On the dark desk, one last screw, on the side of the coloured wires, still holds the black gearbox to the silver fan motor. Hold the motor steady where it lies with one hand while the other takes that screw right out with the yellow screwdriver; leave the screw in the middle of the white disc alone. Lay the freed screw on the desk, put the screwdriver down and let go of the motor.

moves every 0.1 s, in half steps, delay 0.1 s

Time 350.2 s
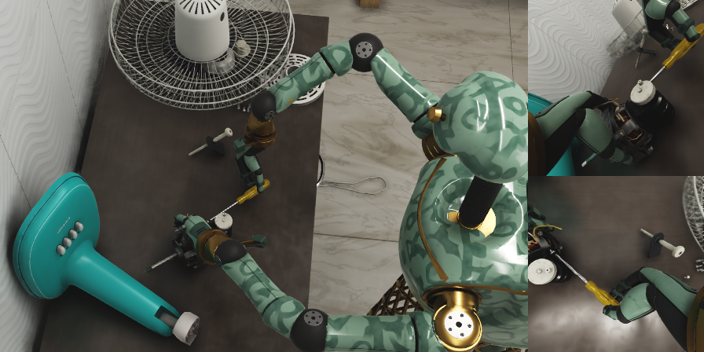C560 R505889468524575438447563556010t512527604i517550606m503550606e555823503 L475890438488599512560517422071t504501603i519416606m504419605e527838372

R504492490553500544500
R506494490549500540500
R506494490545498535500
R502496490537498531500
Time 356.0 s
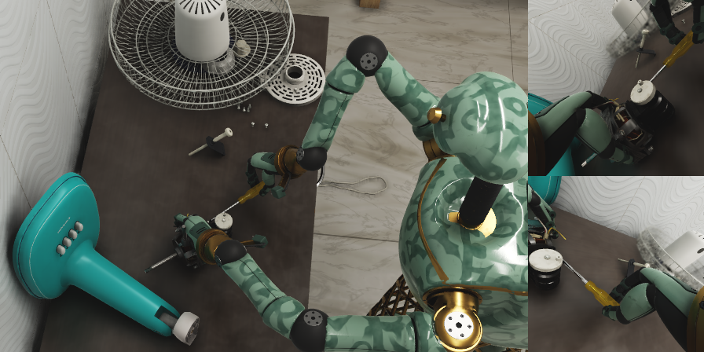C560 R506888468488598482432505574011t513526605i516549606m504549605e553805488 L475890438488599512560517422071t504501603i519416606m504419605e527838372

R496502506457500467500
R494502506453500464500
R496504504453500464500
R498508504455498465500
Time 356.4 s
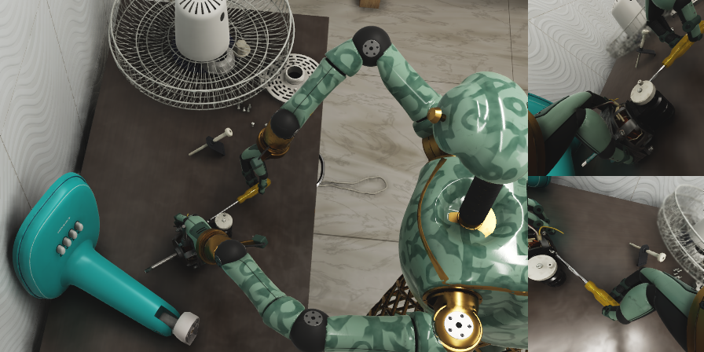C560 R505889468514585449441548564010t513526605i516549606m504549605e556811497 L475890438488599512560517422071t504501603i519416606m504419605e527838372

R500508502455498467500
R500506500457498469500
R500504500463498473500
R500504498467500475500
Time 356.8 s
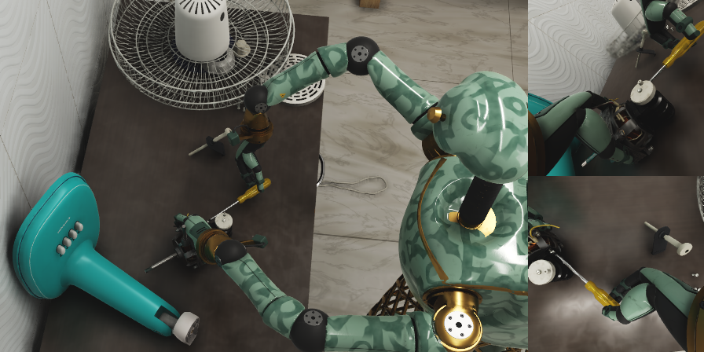C560 R505890469533558425457580542010t513526605i516549606m504549605e554825503 L475890438488599512560517422071t504501603i519416606m504419605e527838372

R502504498473500479500
R502504498480500485500
R502502498490500492500
hold
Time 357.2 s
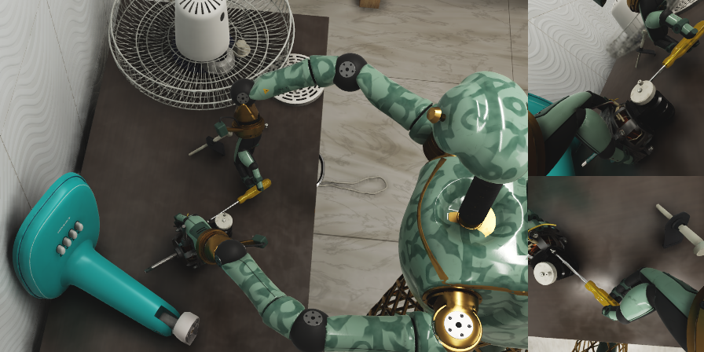C560 R505890468540538417469591526010t513526605i516549606m504549605e549834500 L475890438488599512560517422071t504501603i519416606m504419605e527838372

hold
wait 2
R500500498
R496500496
R496500494
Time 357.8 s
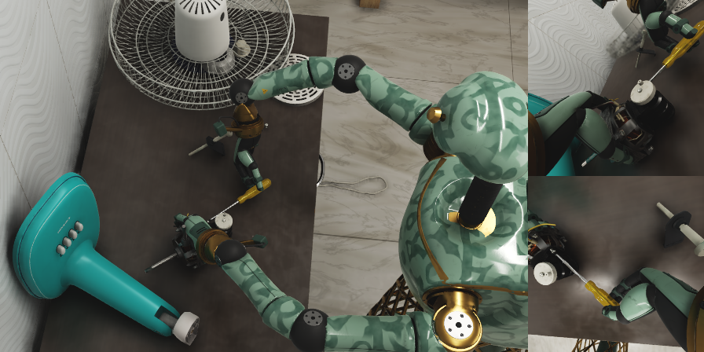C560 R505890468540537416469592526010t513526605i516549606m504549605e549835499 L475890438488599512560517422071t504501603i519416606m504419605e527838372

R498500494502500502500
R500498494510500508500
R500496494521500517500
R502492494533502525500
